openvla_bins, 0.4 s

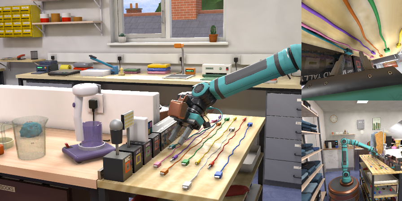R 100 154 1479, -53 79 -30, 62 13 -77, 45. Base. Camera 471, -3 -98 -19

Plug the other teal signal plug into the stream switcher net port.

126 135 129 128 128 128 103 128 128 128
